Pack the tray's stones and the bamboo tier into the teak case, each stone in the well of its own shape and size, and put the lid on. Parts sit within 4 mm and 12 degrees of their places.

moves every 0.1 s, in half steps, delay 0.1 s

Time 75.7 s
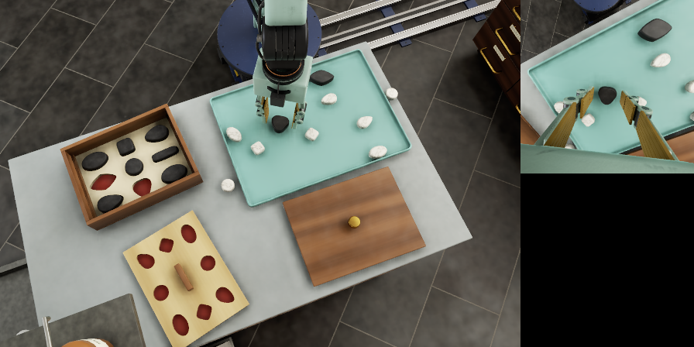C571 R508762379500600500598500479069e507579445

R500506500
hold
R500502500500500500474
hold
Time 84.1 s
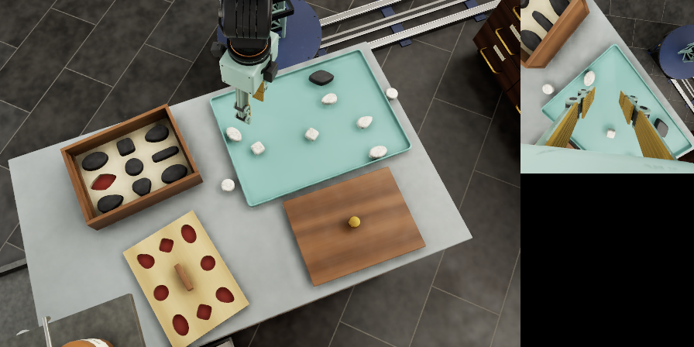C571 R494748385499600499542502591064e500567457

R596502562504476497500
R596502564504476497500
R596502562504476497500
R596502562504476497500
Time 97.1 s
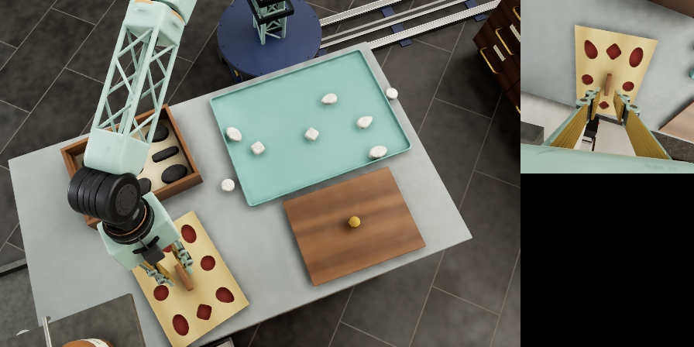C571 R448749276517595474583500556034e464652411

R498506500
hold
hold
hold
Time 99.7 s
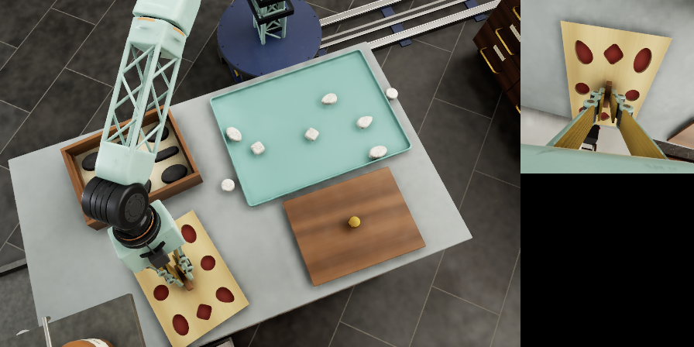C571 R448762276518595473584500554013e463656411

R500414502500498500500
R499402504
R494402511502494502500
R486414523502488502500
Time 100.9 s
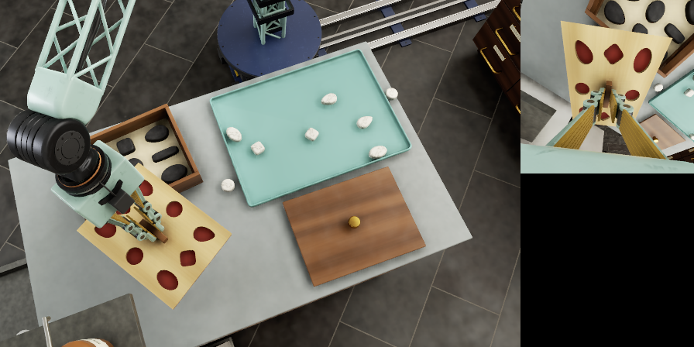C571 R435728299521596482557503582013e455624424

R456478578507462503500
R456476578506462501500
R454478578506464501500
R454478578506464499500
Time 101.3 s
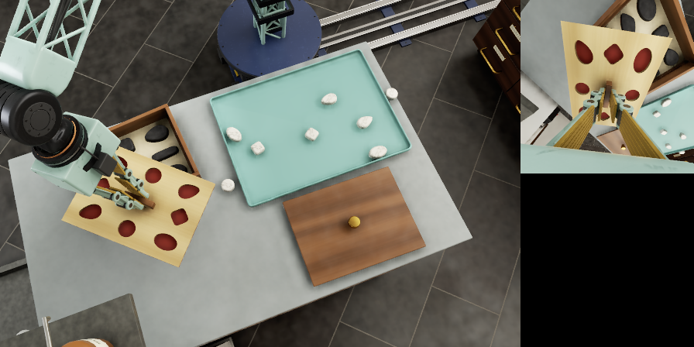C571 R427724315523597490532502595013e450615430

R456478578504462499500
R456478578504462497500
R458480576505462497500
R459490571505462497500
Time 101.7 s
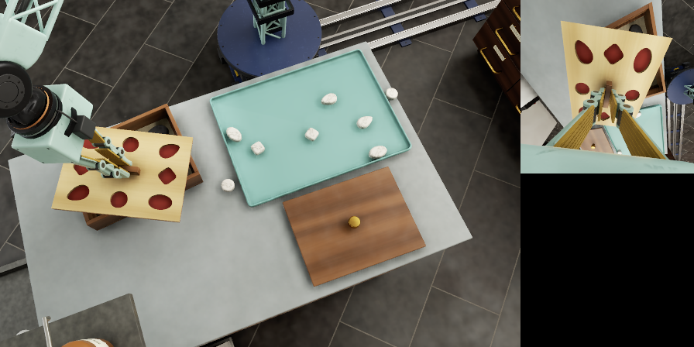C571 R417719331525597498505501600013e444608437

R467512560505462495500
R475536546503464495500
R483564528503464495500
R493580514503466495500
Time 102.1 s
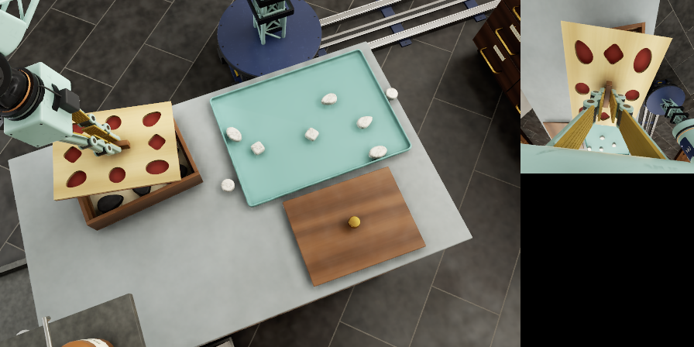C571 R411721344528596506478500598013e439608439

R499580504503472495500
R500566502501480496500
R498538500498488498500
R500520500498494500500
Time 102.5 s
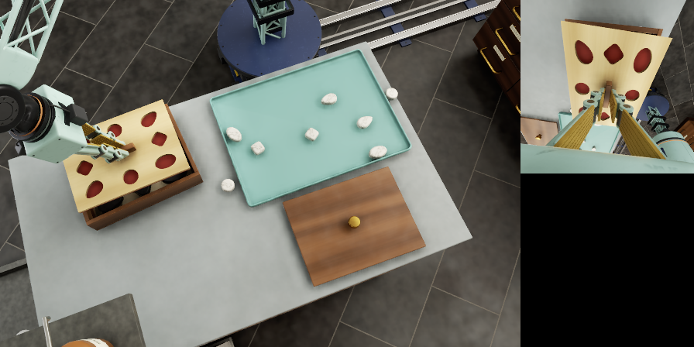C571 R410738345529594514457500590013e436622433

hold
hold
hold
hold
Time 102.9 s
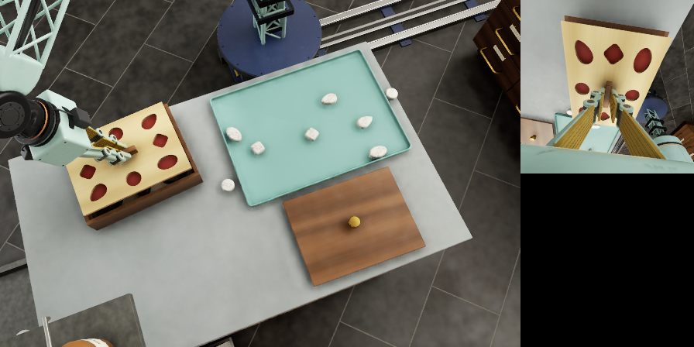C571 R410740345529595514456500590013e437622433

R498502500
R498508500
R500518500502500498500
R500524500
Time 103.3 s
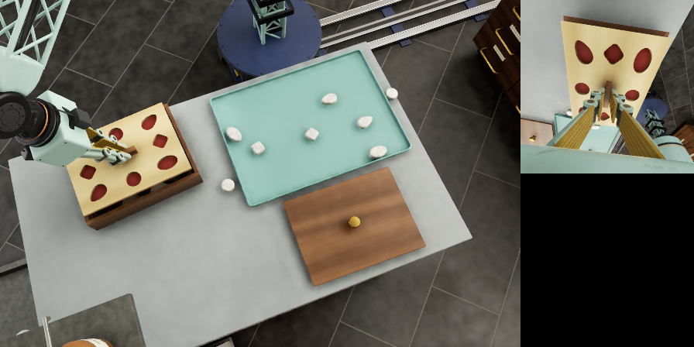C571 R409741345529595514456500590013e436622433

R500526500
R500522500
R500514500
R500512500
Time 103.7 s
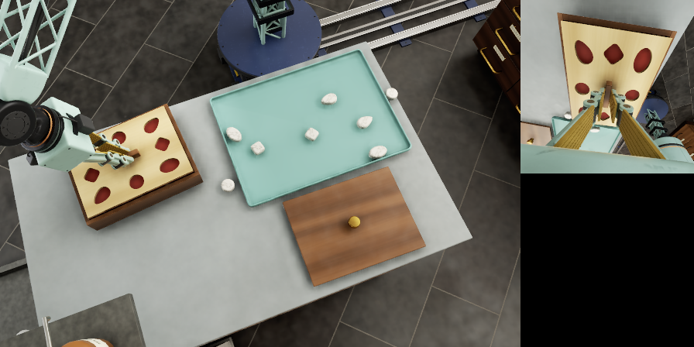C571 R410746345530594515456500590013e435626431

R500514500
R500520500
R498524500
R498528500
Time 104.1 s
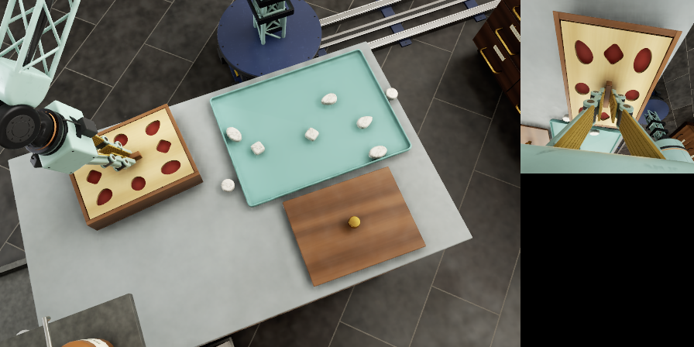C571 R410750345530594515456500590013e435627431

R500526500
R500520500
R500508500
R500502500
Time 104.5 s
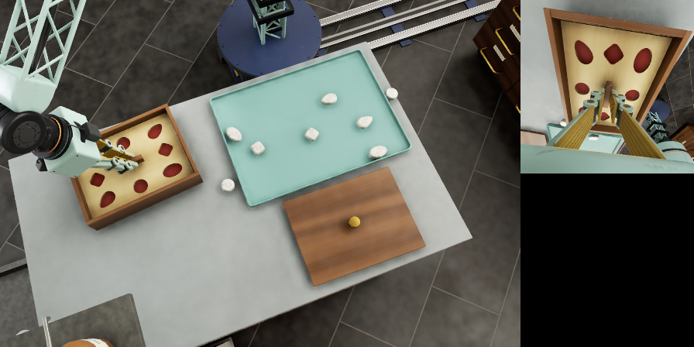C571 R409755345530594515456500590013e434630430

hold
hold
hold
R500498500
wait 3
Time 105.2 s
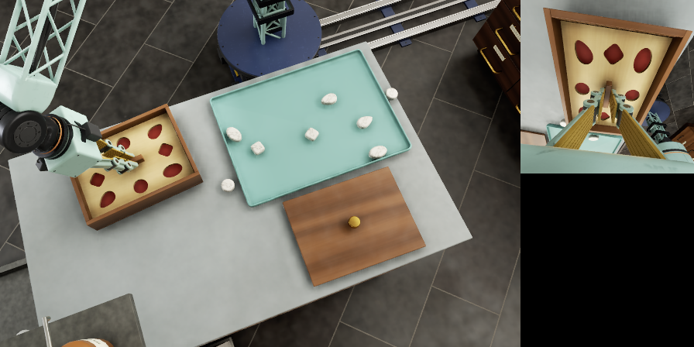C571 R410755345529594515456500590013e435630430

hold
hold
hold
hold
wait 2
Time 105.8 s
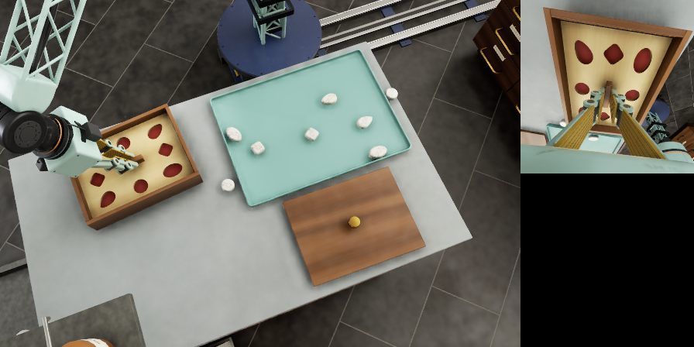C571 R410755345530594515456500590013e435630430

hold
hold
hold
hold
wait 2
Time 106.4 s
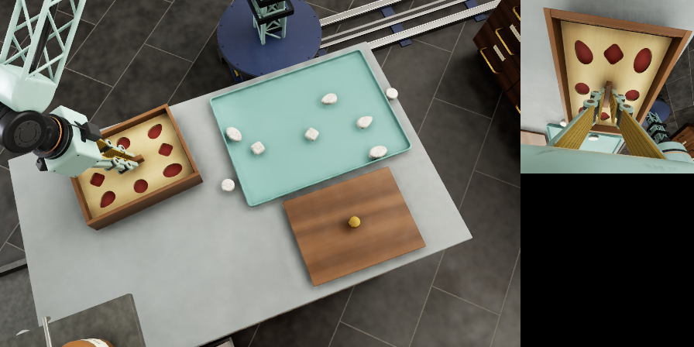C571 R410755345530594515456500590013e435630430

R500500500500500500517
hold
hold
hold
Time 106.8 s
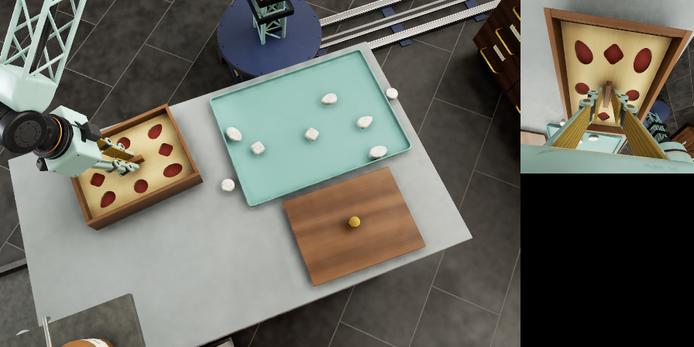C571 R410755345529594515456500590030e435630430

R500500500
R500496500
R502484500
R504466501
R515454505
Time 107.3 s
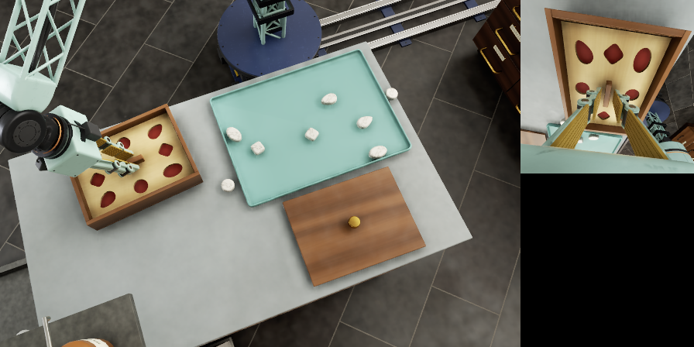C571 R410754345530594515456500590030e435629430

R533452512498500502500
R557460519498500502525
R579476527499500504500
R594492530501500504500
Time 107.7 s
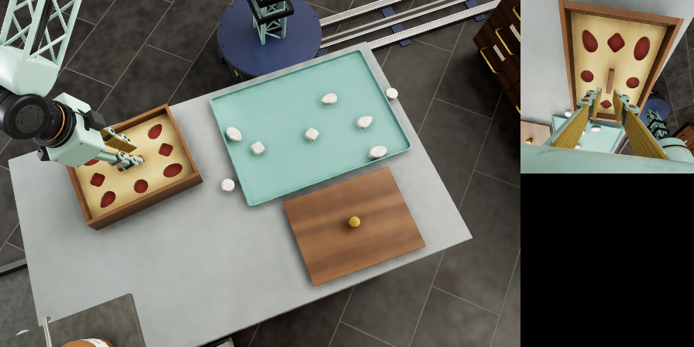C571 R416745348529595513456501590031e440617433

R606500532501500506500
R607504534499502506500
R609506535499502504500
R607504536499500504500
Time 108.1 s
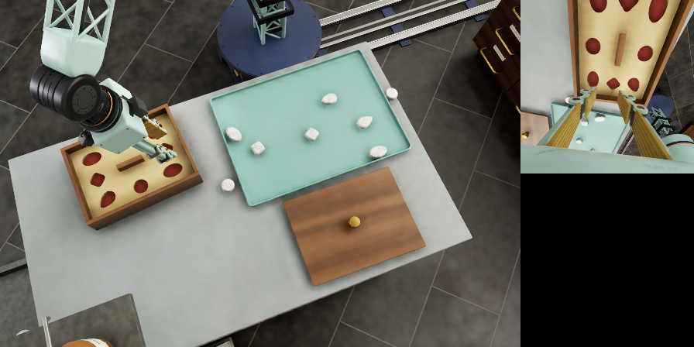C571 R440745355524596511457500590055e457598438

R607504534499500504500
R609506533499502504500
R609506533501502504500
R609506533501502504500
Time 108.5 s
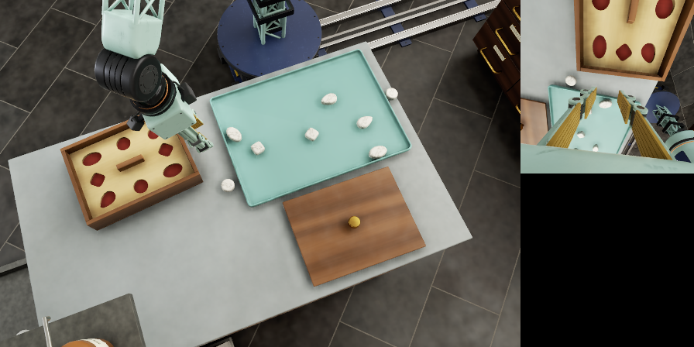C571 R459746361521597510458500591055e468589441

R607506536501500504500
R607506536498500502500
R609506533498502502500
R607506534498502502500
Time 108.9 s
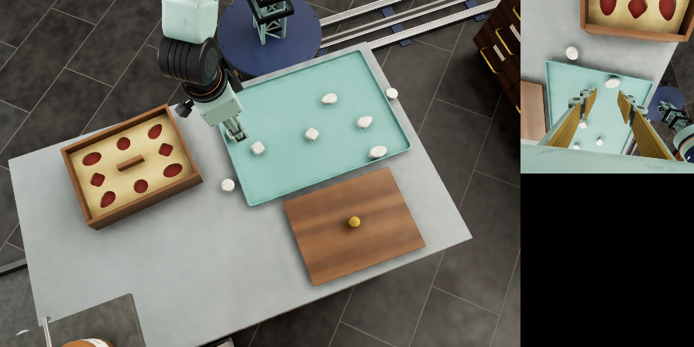C571 R485748370517598508459500591055e486580445

R607506534499502504500
R607506536
R609504535498500502500
R607508534499500504500
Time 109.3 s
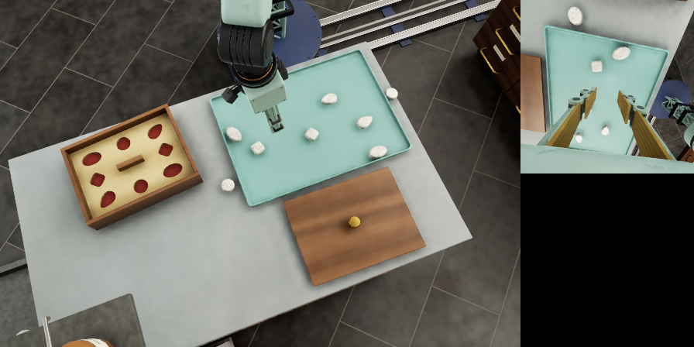C571 R505749376513599506460499592055e498576448

R609506533499502504500
R609506535498502502500
R607506536498502502500
R607508534498500502500
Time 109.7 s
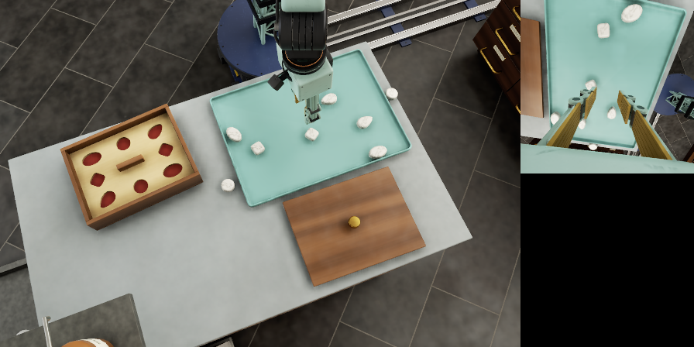C571 R527751383509599505461499592055e513573451

R609508533500502502500
R609506533498502502500
R607506536498502502500
R607506536498500502500
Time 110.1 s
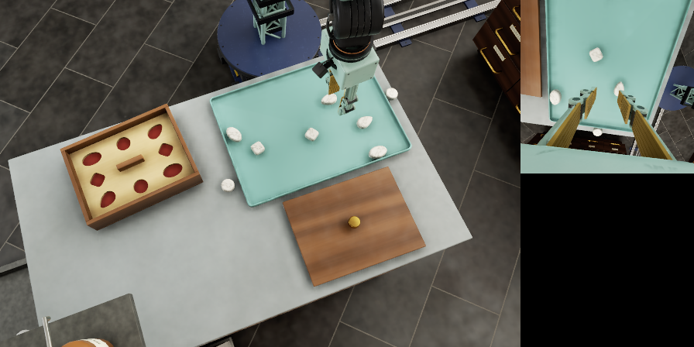C571 R550752390506600503462499593055e529572455

R607508534498500502500
R607508534498502502500
R600512533498502502500
R585514526498500502500
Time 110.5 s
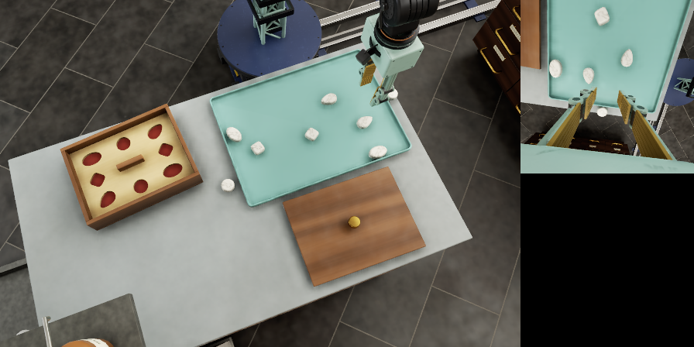C571 R575754398501600501464500593055e549573460

R565516520
R544516514500500500500
R522512508
R507506503
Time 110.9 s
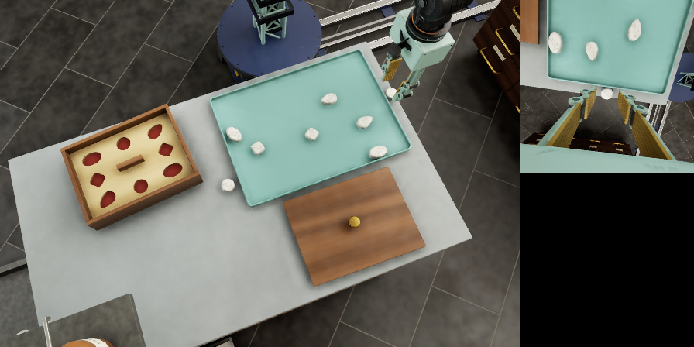C571 R586757402499600500464500593055e557575462

R500502500
hold
R500500500
hold
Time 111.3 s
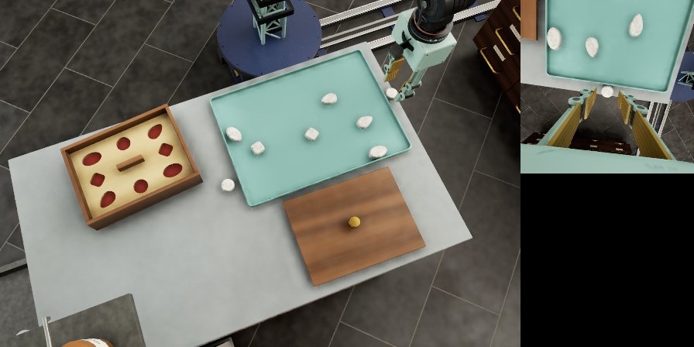C571 R587758402500600500464500593055e557575461

hold
R500504500
R500510500
R500520500
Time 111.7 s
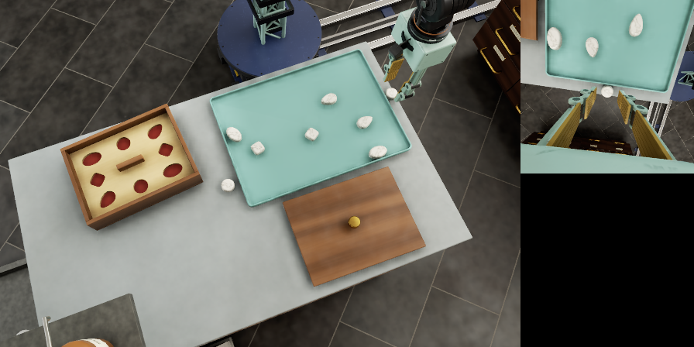C571 R587758403500600500464500593055e557575461

R500528500
R498528500
R500524500
R500514500
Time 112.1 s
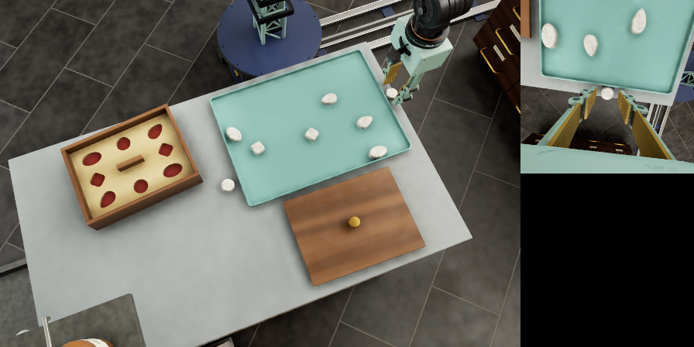C571 R587763403500600501464499593055e558579458

hold
hold
R500500500500502500474
hold
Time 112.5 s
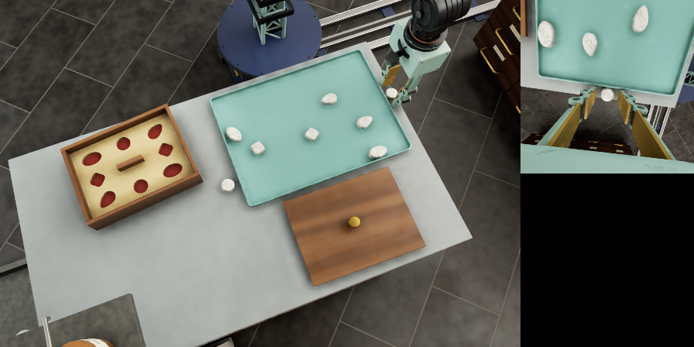C571 R587765403500600500464500593055e559580458

R500500500500500500500
hold
hold
hold
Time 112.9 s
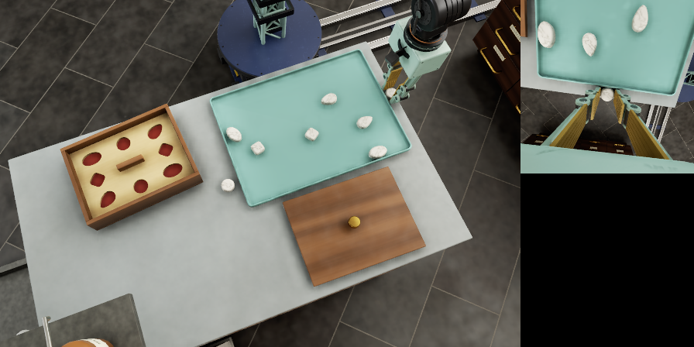C571 R587765402500600500464500593034e559580458

hold
R500496500500500500495
R500490500
R498472498
R491456498500502500500
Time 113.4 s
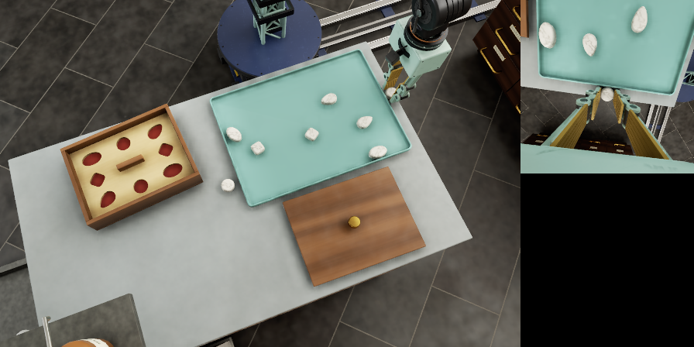C571 R587762402500600500464500593033e558578459

R476446491500504500500
R460448484500508500500
R438460474502514500500
R420474465502518500500
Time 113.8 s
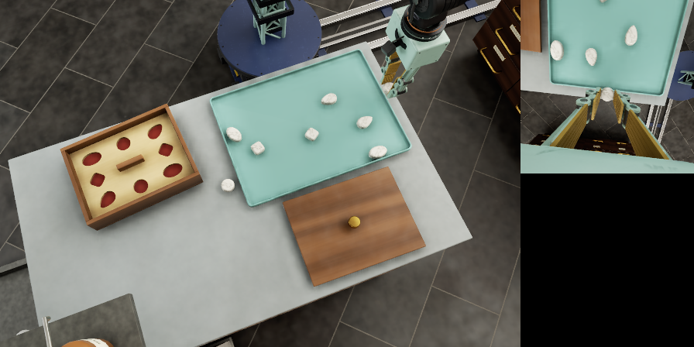C571 R581753400500600500468500595033e553573462

R406488458500518500500
R400494457500520502500
R398496457498522502500
R398496457499522504500
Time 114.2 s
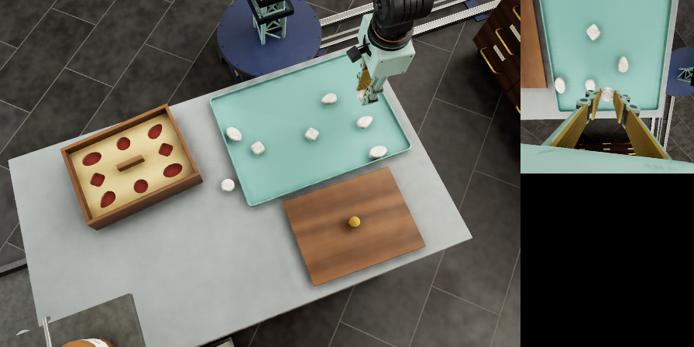C571 R562750392502600501482500598033e540571459

R398494457499520504500
R397494455499520504500
R397496455498520502500
R398496457498522502500
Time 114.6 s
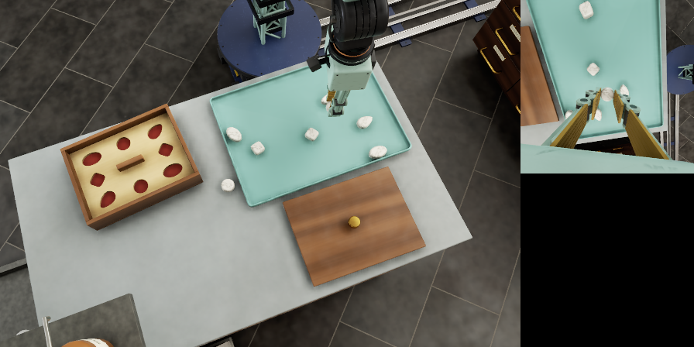C571 R540749383501600501497499600033e527572455

R397496455498522502500
R398496457499520504500
R398496457499520504500
R398496457499522504500
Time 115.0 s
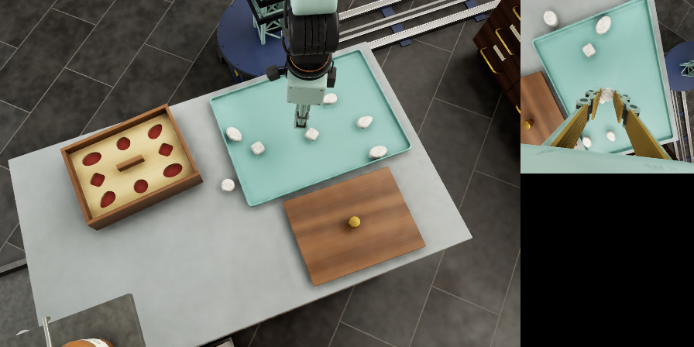C571 R519748374501600501512499599033e514574451

R397496455498522502500
R397494455498520502500
R398496457498520502500
R398496457499522504500
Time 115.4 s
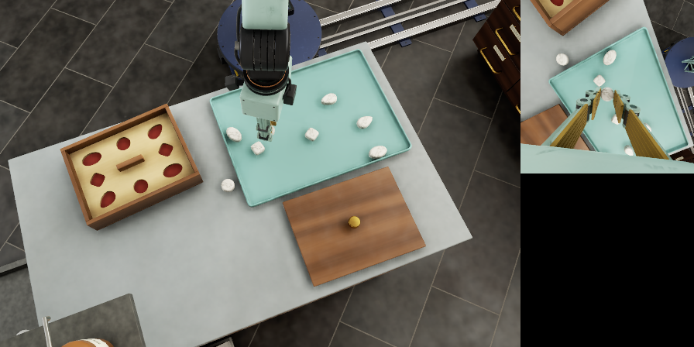C571 R497747365502600501527499596033e501577447

R397496455497522505500
R397496455496520503500
R397496455498520502500
R397496455498520502500
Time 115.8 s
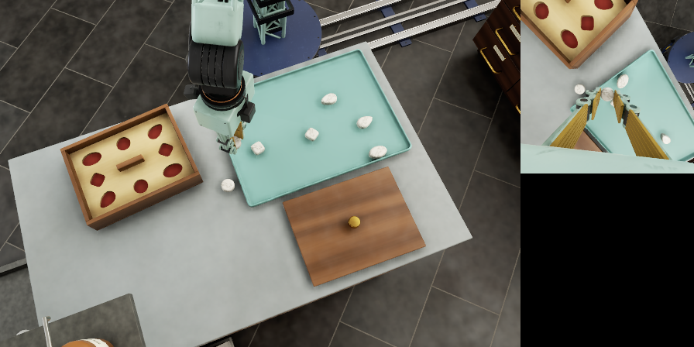C571 R476746356501600501542499591033e489582443

R397496455499522504500
R398498457496522503500
R398496457496520503500
R398496457496520503500
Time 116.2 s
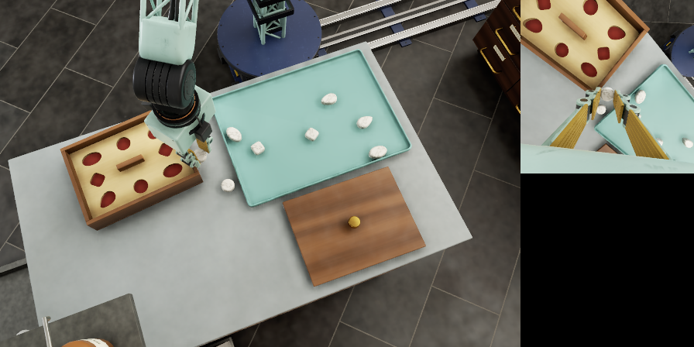C571 R454745347501600501555498583033e476590439

R397496455498520502500
R399498455499522504500
R404498458497520505500
R411500461496518503500
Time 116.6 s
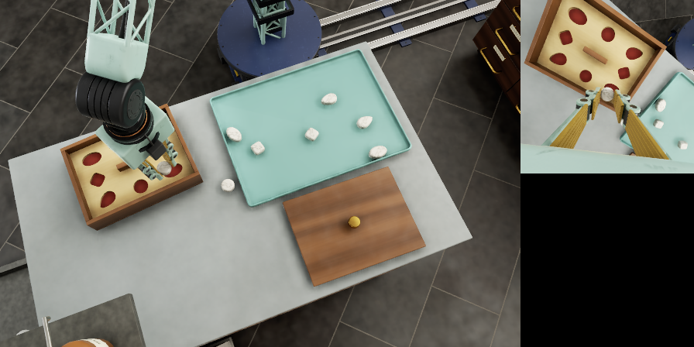C571 R433744338501600502567498574033e464600435

R426504468496516503500
R446506476498512502500
R469506486499508504500
R486502493496504503500
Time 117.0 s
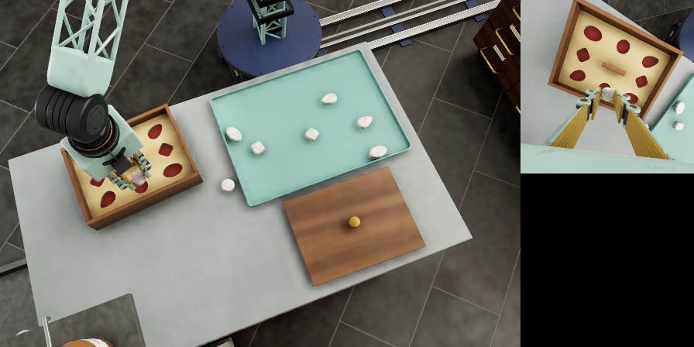C571 R418745331501600501575499566033e455610431

R498502498
hold
hold
R502506500
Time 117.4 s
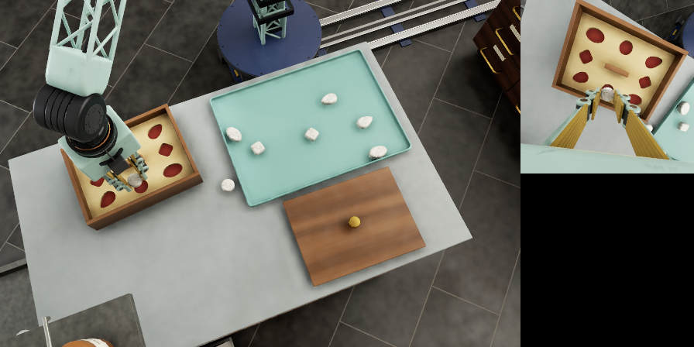C571 R418745331500600500575500566033e455609432

R502514500
R502528498
R502538500
R502540500
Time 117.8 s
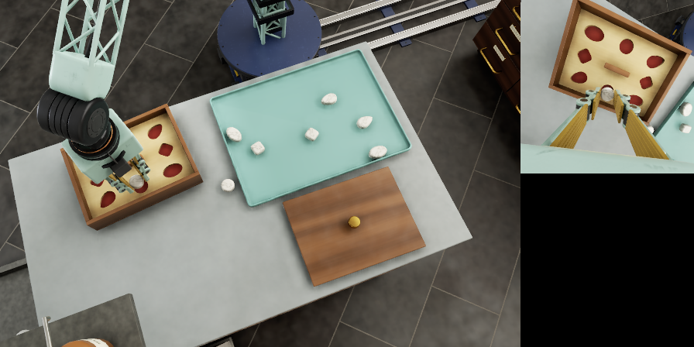C571 R418750331500600500575500566033e455612430

R500532500
R500520500
R500516500
R500510500
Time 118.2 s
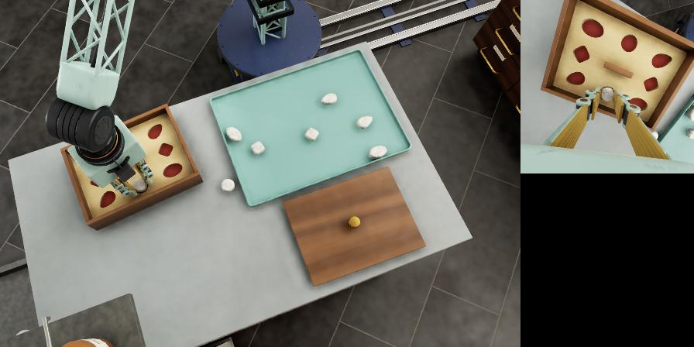C571 R418755331500600500575500566033e454614429

R500506500
hold
hold
R500502500500500500515
R500502500500500500507
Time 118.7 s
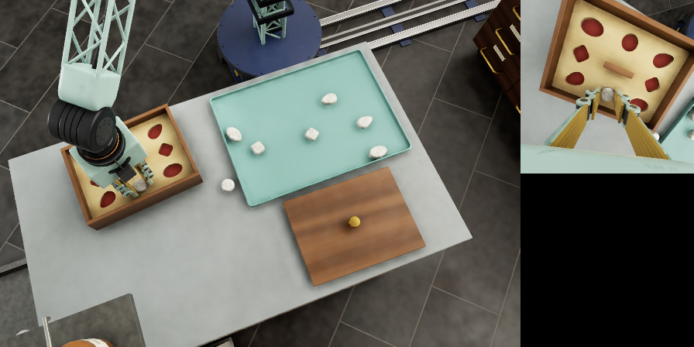C571 R418756331500600500575500566033e454615429

hold
R500500500
R500496500
R500492500
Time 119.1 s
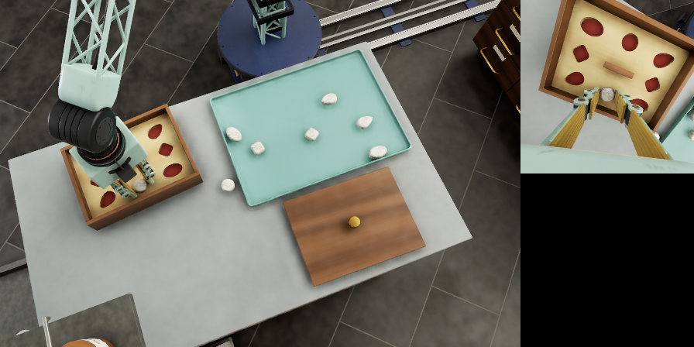C571 R418756331500600500575500566041e454615429

R502484502
R509472502
R522464508
R538460515
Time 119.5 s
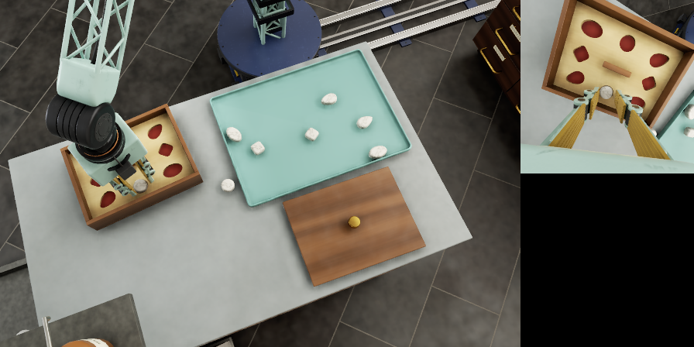C571 R420751332500600499575500566041e456611430

R558466523502502500510
R578478531502504500500
R593492535
R599496537502502500500
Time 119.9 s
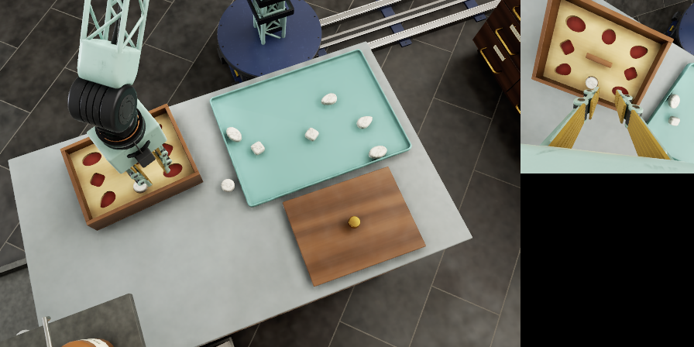C571 R433746337500600499576501564046e462602434

R600498539502504500500
R600498539
R600498539504502497500
R600500539504502497500
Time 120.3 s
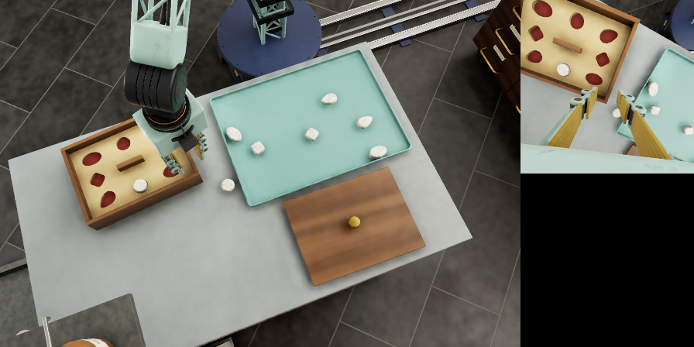C571 R456746346499600499578502563051e477590439

R600500539504504497500
R602500539502504498500
R597502538
R595504538504502497500
